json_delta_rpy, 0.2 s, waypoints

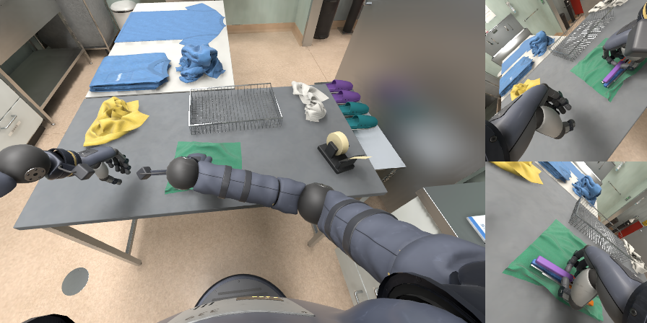R 482 104 863, 0 0 -100, 100 -7 0, 3, tips 18 33 106, 19 58 108, 6 45 63, -10 43 56, -22 42 50. L 470 311 931, -3 -9 -100, -94 34 0, 20, tips 15 -29 124, 21 -64 126, 4 -64 125, -12 -65 121, -28 -67 109. Base. Head -6 54. Camera 123 -7 1437, 58 -6 -81, -10 -99 0

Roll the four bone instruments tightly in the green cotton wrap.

{"right": {"position": {"x": -0.6, "y": 0.4, "z": -4.8}, "rotation": {"roll": 0.0, "pitch": 0.0, "yaw": -0.3}, "grip": 0.00, "thumb": {"thumb_x": 0.5, "thumb_y": 5.0, "thumb_z": -2.7}, "index": {"index_x": 0.6, "index_y": -6.8, "index_z": -3.6}, "middle": {"middle_x": 0.0, "middle_y": 0.1, "middle_z": 0.0}, "ring": {"ring_x": -0.1, "ring_y": 0.2, "ring_z": -0.1}, "little": {"little_x": 0.4, "little_y": 0.0, "little_z": -0.1}}, "left": {"thumb": {"thumb_x": -0.3, "thumb_y": -0.2, "thumb_z": 0.6}, "index": {"index_x": -0.8, "index_y": 0.6, "index_z": -0.7}, "middle": {"middle_x": 0.0, "middle_y": -0.8, "middle_z": 0.4}, "ring": {"ring_x": 0.0, "ring_y": 0.5, "ring_z": 0.0}, "little": {"little_x": 0.1, "little_y": 0.7, "little_z": 0.0}}, "head": {"pan": -0.2, "tilt": 0.0}}
